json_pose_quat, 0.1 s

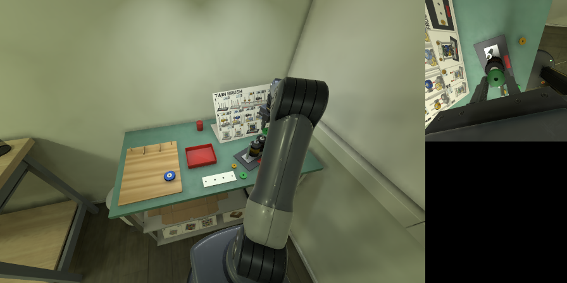R 519 -295 1008, 0 0 -100, -94 -33 0, 37. Base. Head -16 46. Camera 19 131 1543, 67 -19 -72, -28 -96 0
{"arm": {"position": [0.519, -0.295, 1.008], "rotation": [0.001, 0.816, -0.579, -0.002], "gripper": 0.037}, "base": [0.000, 0.000, 0.000], "head": [-0.279, 0.802]}

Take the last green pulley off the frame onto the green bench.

{"arm": {"position": [0.499, -0.324, 1.017], "rotation": [0.001, 0.816, -0.578, -0.002], "gripper": 0.029}, "head": [-0.282, 0.801]}
